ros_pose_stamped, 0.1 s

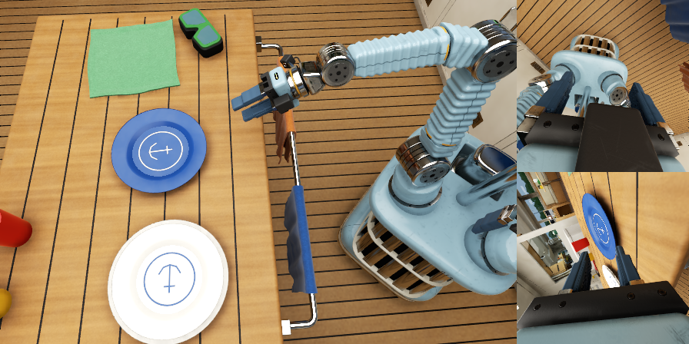R 379 -617 96, 73 -52 -44, -30 34 -89, 40. L 309 -49 165, 0 0 -100, 0 -100 0, 94. Camera 675 -334 722, -30 -23 -93, -65 76 2
right_pose: {position: {x: 0.3789, y: -0.6174, z: 0.0957}, orientation: {x: -0.349, y: 0.774, z: -0.456, w: 0.268}}
right_gripper: {position: 0.0405}
left_pose: {position: {x: 0.3089, y: -0.0492, z: 0.1646}, orientation: {x: -1.000, y: 0.000, z: 0.001, w: 0.000}}
left_gripper: {position: 0.0940}

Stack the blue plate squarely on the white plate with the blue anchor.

right_pose: {position: {x: 0.3982, y: -0.6291, z: 0.0823}, orientation: {x: -0.378, y: 0.725, z: -0.496, w: 0.291}}
left_pose: {position: {x: 0.3087, y: -0.0493, z: 0.1647}, orientation: {x: -1.000, y: 0.000, z: 0.000, w: 0.000}}
